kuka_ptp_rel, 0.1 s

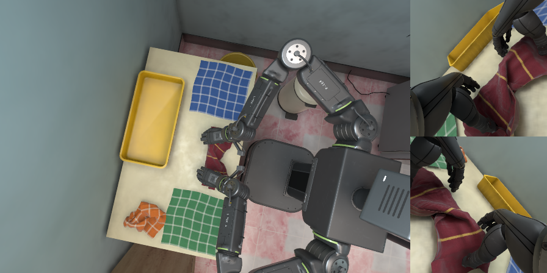R joints 99 39 -114 118 49 -55 76, 496 -72 21, 0 0 -100, 93 35 0, 67, tips 12 0 105, 18 80 105, 4 79 105, -10 80 102, -23 78 91. L joints 106 31 -120 123 49 -65 100, 475 65 26, 0 0 -100, -99 10 0, 72, tips 12 3 105, 18 -81 106, 4 -81 105, -11 -82 102, -23 -82 89. Torso joints 587. Base. Camera 517 -6 995, 2 -7 -100, -97 -26 0

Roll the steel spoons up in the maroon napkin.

R: PTP_REL {A1 -0.14, A2 0.04, A3 -0.02, A4 -0.02, A5 -0.16, A6 0.04, A7 0.02}
R: GRIP(67.6)
L: PTP_REL {A1 -0.19, A2 -0.06, A3 -0.03, A4 -0.06, A5 -0.21, A6 -0.02, A7 0.10}
